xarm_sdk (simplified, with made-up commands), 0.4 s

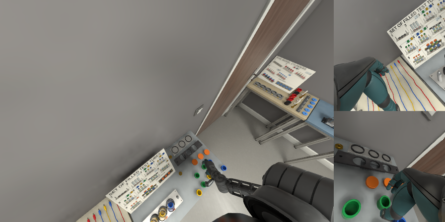R 127 -353 79, 0 0 -100, 85 -53 0, 49, tips 15 15 125, 24 79 126, 6 79 125, -10 40 66. L 82 367 243, 0 0 -100, -100 2 0, 96, tips 15 12 123, 21 -106 124, 4 -106 125, -13 -107 122. Base. Camera 217 -43 1057, 45 -34 -83, -60 -80 0
right.set_servo_cartesian([127.5, -353.5, 79.0, -179.9, 0.1, 57.7])
right.set_gripper_position(435)
right.move_thumb(14.7, 14.6, 124.6)
right.move_index(24.0, 78.9, 125.6)
right.move_middle(5.8, 78.6, 125.2)
right.move_ring(-9.8, 40.4, 65.7)
left.set_servo_cartesian([82.2, 367.4, 243.2, 179.9, -0.2, -91.1])
left.set_gripper_position(850)
left.move_thumb(15.0, 12.0, 123.1)
left.move_index(21.1, -105.7, 124.2)
left.move_middle(4.0, -106.2, 125.3)
left.move_ring(-12.6, -106.9, 121.5)
base.move(0.0, 0.0, 0.0)

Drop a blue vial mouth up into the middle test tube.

right.set_servo_cartesian([129.6, -428.7, 57.6, -179.8, -0.1, 50.8])
right.set_gripper_position(433)
right.move_thumb(14.8, 14.7, 124.6)
right.move_index(23.9, 79.2, 125.3)
right.move_middle(5.8, 78.4, 125.1)
right.move_ring(-9.8, 40.3, 65.5)
left.set_servo_cartesian([82.1, 367.4, 243.1, 179.9, -0.2, -91.1])
